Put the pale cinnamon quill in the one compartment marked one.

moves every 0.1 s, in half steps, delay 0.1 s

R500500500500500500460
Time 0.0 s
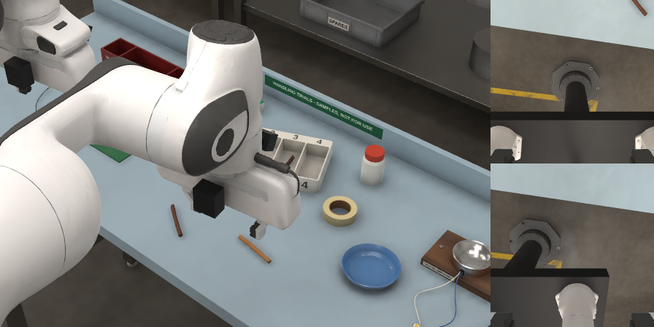C540 R494686442500600500585500447080e435627337 L422680502500600500585500447080e310624460

R501506516500494500460
R503518539499484502460
R506534563497472501500
R508544579497462501500
R508554586496454500462
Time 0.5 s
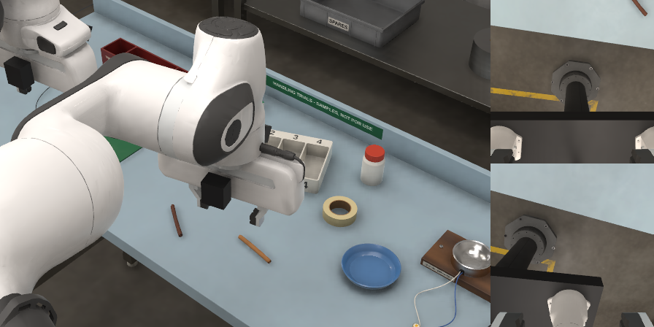C540 R495691452499600498592500461055e440625344 L422680502500600500585500447080e310624460

R508560586496450500500
R508564581497448501500
R508568579497446501500
R508574575496444498500
R507576572496444498500
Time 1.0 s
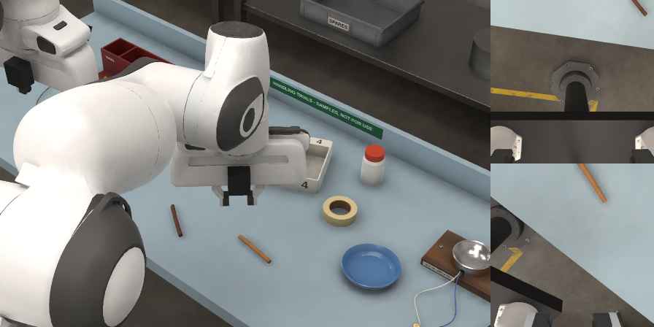C540 R497711477501600492599500516028e454624374 L422680502500600500585500447080e310624460

R507578568496446498500
R506582565497448496500
R505584558499454497500
R505582549499460497500
R505570536499472497500
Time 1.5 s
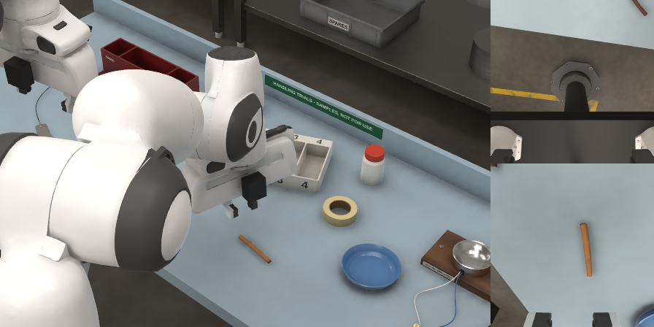C540 R499733493506599490581501559028e461631395 L422680502500600500585500447080e310624460

R503554526501484498500
R502532514503492499500
R502514505
hold
hold
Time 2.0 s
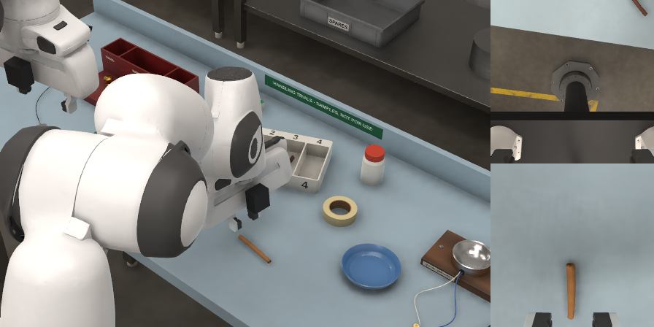C540 R499741497508599491576500565028e463635401 L422680502500600500585500447080e310624460

R500502500
R501522498
R499542497
R499548497
R500538500
R500526500
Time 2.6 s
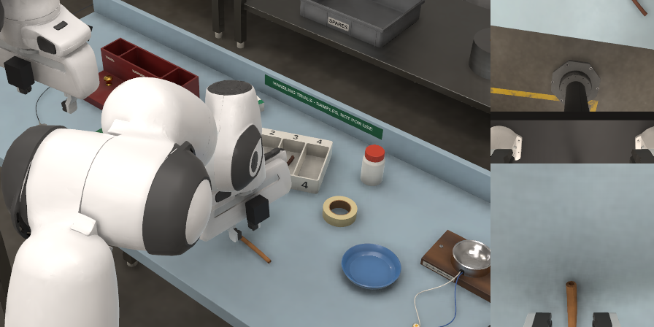C540 R499748497508599491576500565028e464636403 L422680502500600500585500447080e310624460

R500516500
R500506500
hold
hold
R500500500500500500472
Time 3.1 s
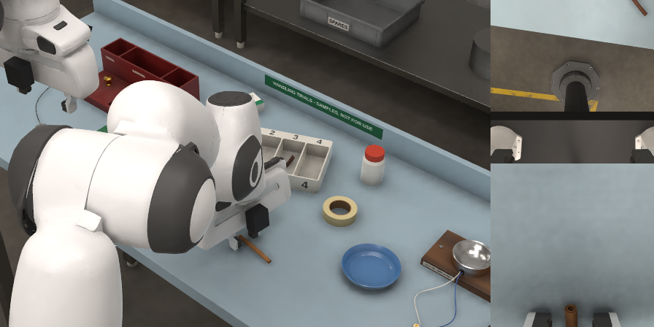C540 R499752497508599491576500565028e465638405 L422680502500600500585500447080e310624460

hold
hold
hold
hold
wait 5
R500480509500502500500
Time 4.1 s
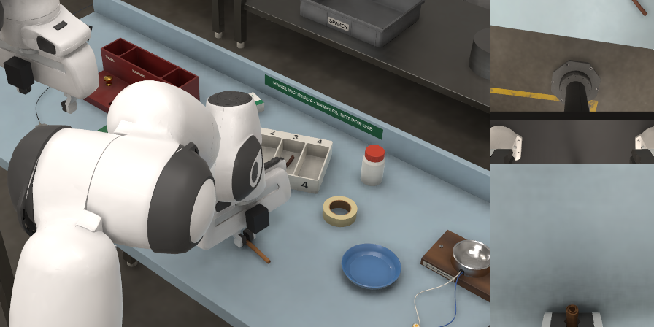C540 R499752497508599491576500565007e465638405 L422680502500600500585500447080e310624460

R499458521500506500500
R498446550503522504500
R499450577506536505500
R499460595508546506500
R497468603509550504500
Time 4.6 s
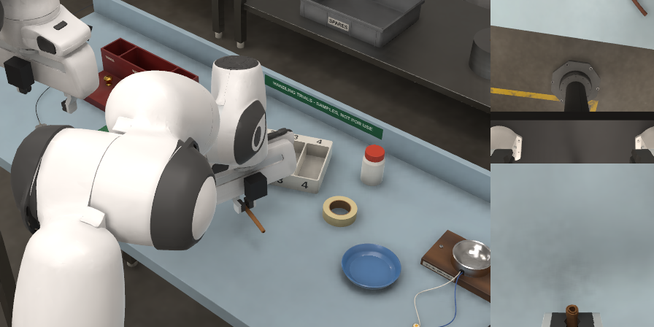C540 R499740513502600494590501543007e466642410 L422680502500600500585500447080e310624460

R498478606510552503500
R499486604513554502500
R499492604513554500500
R500496606513550500500
R499502604512544499500
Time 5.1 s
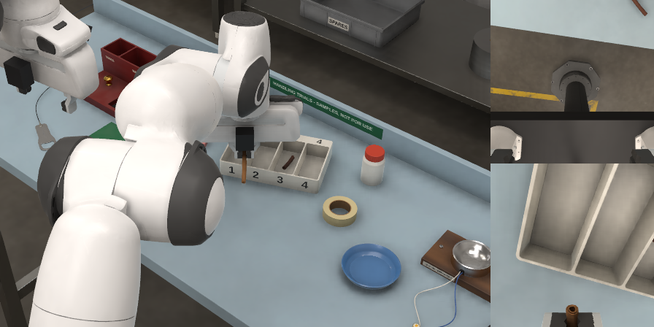C540 R498736539500600502600500498007e467655423 L422680502500600500585500447080e310624460

R502506594510540498500
R499510575508528497500
R502512552504514497500
R500508527503506499500
hold
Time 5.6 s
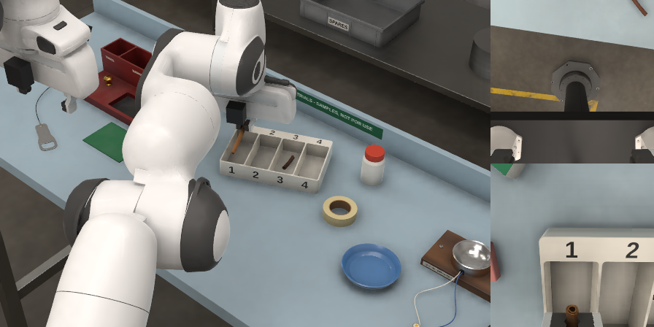C540 R498738559502600508595500470007e467685438 L422680502500600500585500447080e310624460

hold
hold
hold
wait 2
R503498499
hold
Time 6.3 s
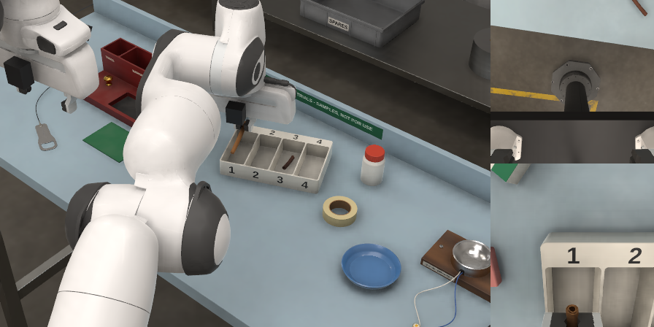C540 R498738559502600508595500470007e467685438 L422680502500600500585500447080e310624460

hold
hold
R500522500
R500542500
R500548500
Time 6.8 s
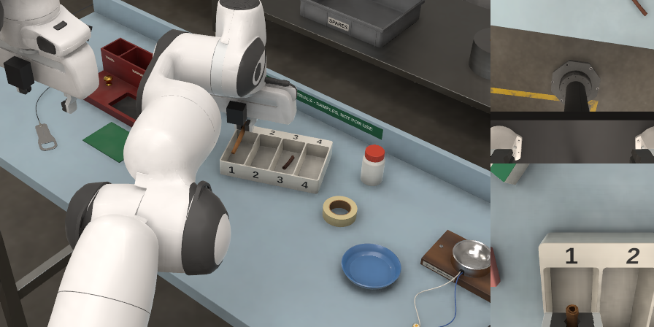C540 R499739559502600509595500470007e467685438 L422680502500600500585500447080e310624460

R500534500
R500522500
R500516500500500500510
R500508500500500500504
hold
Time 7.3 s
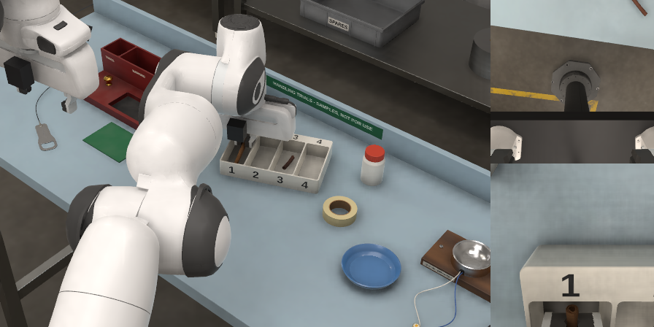C540 R499748559502600508595500470007e467686438 L422680502500600500585500447080e310624460

hold
R500500500
hold
hold
hold
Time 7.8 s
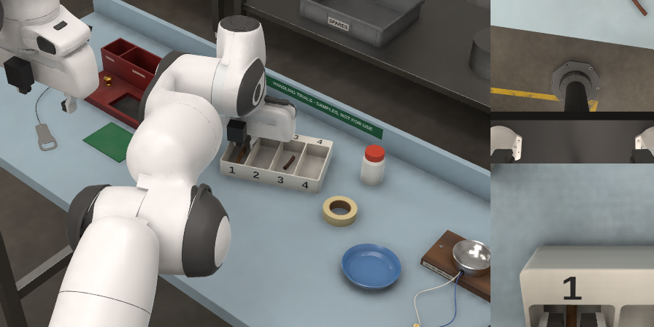C540 R499748559502600508595500470011e467686438 L422680502500600500585500447080e310624460

hold
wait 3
R499478502
R498450499
R499422497
R497410492500500500540
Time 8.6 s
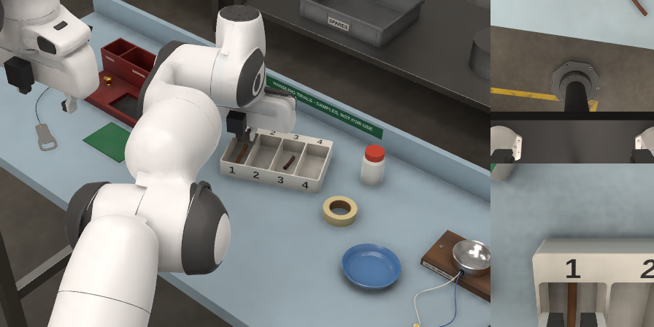C540 R498738559503600509595500470011e467683438 L422680502500600500585500447080e310624460

R495410487498500499540
R492416479500500500540
R492442479500500500540
R495466482500500500540
R495488491497500501530
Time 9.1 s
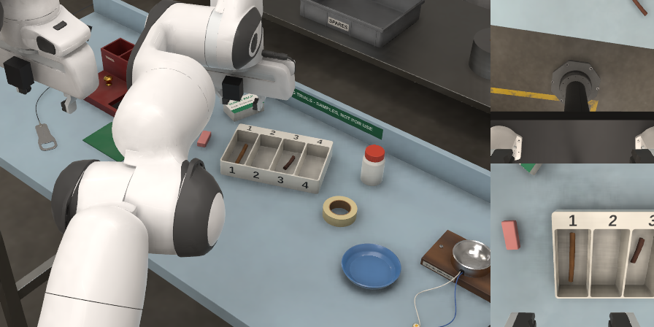C540 R497720554503600509595500470061e466670433 L422680502500600500585500447080e310624460

hold
R501500498
hold
hold
hold
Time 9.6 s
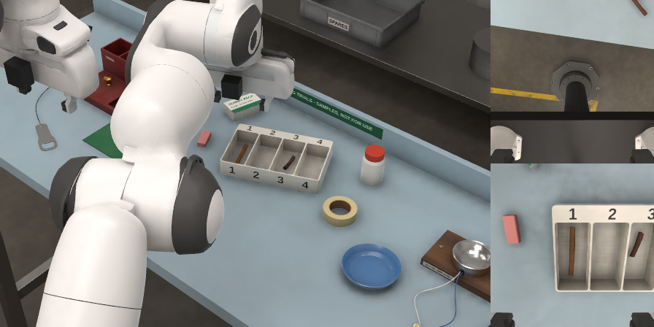C540 R497719553503600508595500470080e466669433 L422680502500600500585500447080e310624460

hold
hold
hold
hold
hold
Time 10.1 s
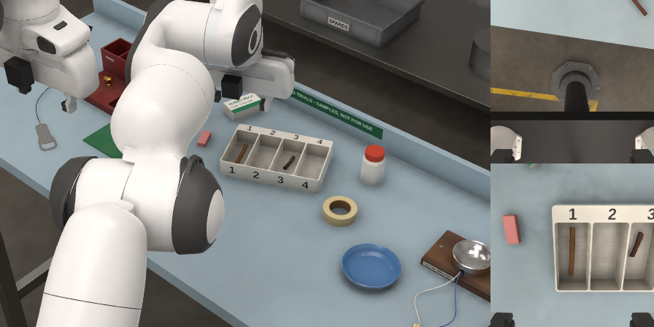C540 R497719553503600508595500470080e466669433 L422680502500600500585500447080e310624460

hold
hold
hold
hold
hold
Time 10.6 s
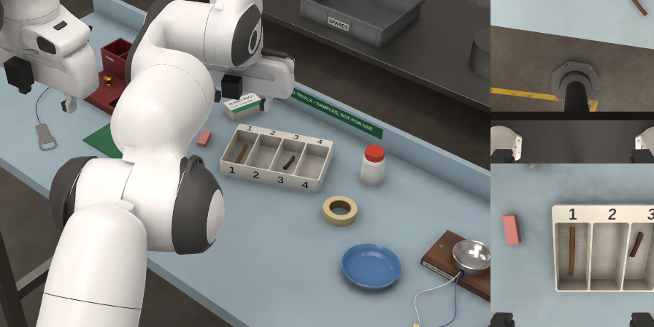C540 R497719553503600508595500470080e466669433 L422680502500600500585500447080e310624460

done
